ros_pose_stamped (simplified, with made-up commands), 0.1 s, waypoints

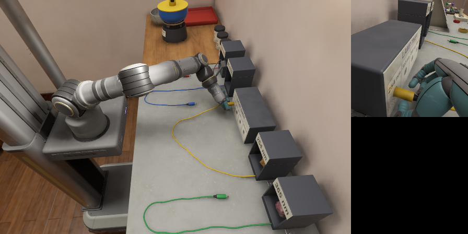R 630 43 34, 63 -4 -78, -7 -100 0, 16, tips 14 19 90, 14 57 92, 6 37 58. Base. Camera 409 -506 631, -1 65 -76, 100 -6 -6
pose: {position: {x: 0.6298, y: 0.0432, z: 0.0340}, orientation: {x: 0.943, y: -0.034, z: 0.332, w: 0.011}}
gripper: {position: 0.0157}
thumb: {thumb_x: 0.0137, thumb_y: 0.0189, thumb_z: 0.0905}
index: {index_x: 0.0144, index_y: 0.0574, index_z: 0.0917}
middle: {middle_x: 0.0057, middle_y: 0.0371, middle_z: 0.0581}
base: {forward: 0.0000, left: 0.0000, turn_left: 0.000}

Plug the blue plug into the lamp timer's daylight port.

pose: {position: {x: 0.6005, y: 0.0446, z: 0.0633}, orientation: {x: 0.942, y: -0.035, z: 0.332, w: 0.012}}
gripper: {position: 0.0159}
thumb: {thumb_x: 0.0136, thumb_y: 0.0194, thumb_z: 0.0905}
index: {index_x: 0.0133, index_y: 0.0594, index_z: 0.0916}
middle: {middle_x: 0.0057, middle_y: 0.0369, middle_z: 0.0613}
base: {forward: 0.0011, left: 0.0007, turn_left: 0.000}
